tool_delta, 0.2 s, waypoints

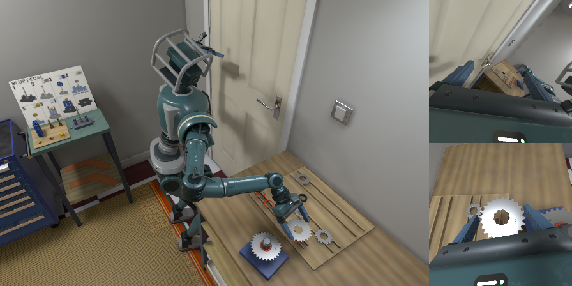R 313 935 579, 48 71 -52, -73 0 -68, 97. L 5 654 1524, 79 7 -61, -53 -42 -74, 110. Base. Camera 1063, -1 66 75, 100 1 0

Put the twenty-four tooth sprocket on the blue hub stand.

R492551478493499507494 L500500500 B500500500
